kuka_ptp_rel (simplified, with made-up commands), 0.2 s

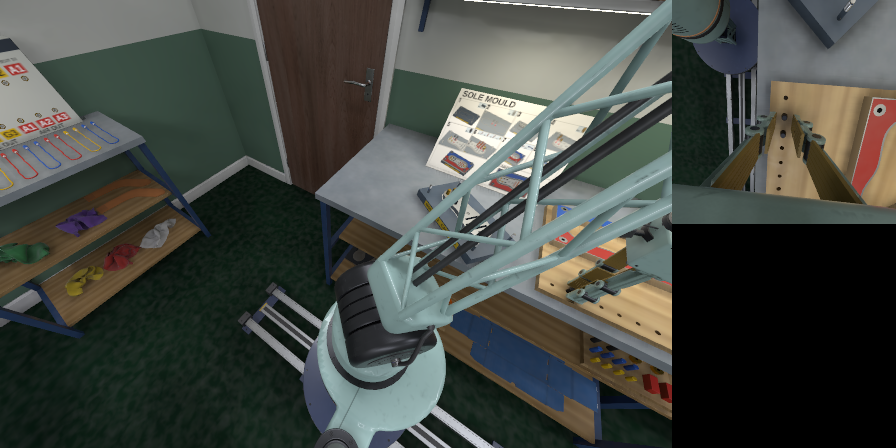R joints 135 23 128 0 28 -131, -365 -398 45, 0 0 -100, -6 -100 0, 31. Torso joints 21. Base. Camera 23 147 595, 36 -52 -77, -83 -56 0

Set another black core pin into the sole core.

GRIP(0.3)
